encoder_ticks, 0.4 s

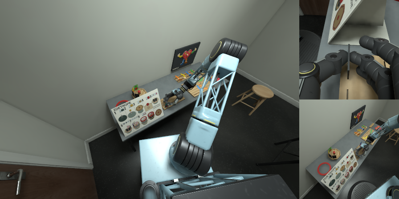R joints 35 56 12 104 27 66 -68, 549 -70 86, -31 75 -58, 93 37 0, 0, tips 0 -12 176, 30 26 178, 0 9 177, -30 26 178. Torso joints 555. Camera 13 193 918, 59 -8 -81, -14 -99 0
2448,2688,2182,3231,2351,2804,1278,0,0,-12,176,30,26,178,0,9,177,-30,26,178,555

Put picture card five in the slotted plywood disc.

2449,2662,2186,3240,2352,2818,1288,0,0,-1,171,30,26,178,0,-7,169,-30,26,178,555
